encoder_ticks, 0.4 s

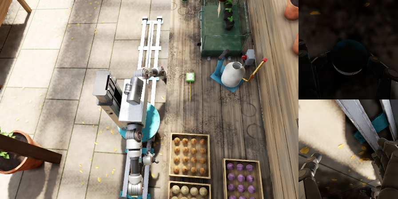R joints 31 79 -122 127 -10 -32 -41, 159 -329 146, 6 27 -96, -81 57 11, 115, tips 0 -67 145, 23 66 147, 0 66 147, -23 66 147. L joints 21 39 -90 50 -55 -48 -119, 529 450 19, 84 28 -47, 27 -96 -8, 58, tips 0 42 145, 23 -89 140, 0 -34 146, -23 -95 136. Torso joints 186. Base. Camera 395 -626 2253, -14 39 -91, 99 8 -11
2404,2949,660,3496,1936,1687,1582,115,0,-67,145,23,66,147,0,66,147,-23,66,147,2292,2488,1022,2613,1418,1507,694,58,0,42,145,23,-89,140,0,-34,146,-23,-95,136,186,0,0,2048

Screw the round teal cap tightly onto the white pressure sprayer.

2404,2949,660,3496,1936,1687,1582,116,0,-67,145,23,65,147,0,66,147,-23,66,147,2222,2543,1035,2769,1430,1402,631,43,0,30,143,23,-89,140,0,-14,141,-23,-89,140,186,0,0,2048
